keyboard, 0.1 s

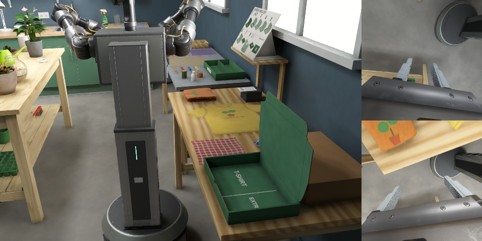R -110 626 2157, 0 100 0, 4 0 -100, 110. L -522 627 2191, 0 100 0, 4 0 -100, 49. Base. Camera 1658, -1 41 91, 100 2 0

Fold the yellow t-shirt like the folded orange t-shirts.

R> d1 s1 e1 B 0 0 -2.1
